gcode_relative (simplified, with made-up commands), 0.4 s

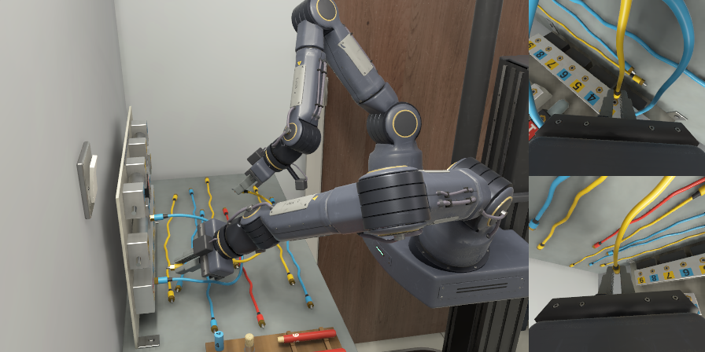R 465 -168 122, 59 -38 -71, 54 84 0, 11. L 625 84 77, 71 -40 -58, -1 82 -57, 11. Base. Camera 617 1055 727, -15 -89 -42, -99 17 0

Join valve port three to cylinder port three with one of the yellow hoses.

T1 G91 G1 X0.0 Y0.0 Z0.0 A0.0 B0.0 C0.0 S0.5
T2 G91 G1 X13.4 Y1.0 Z5.2 A0.1 B0.5 C1.0 S0.3
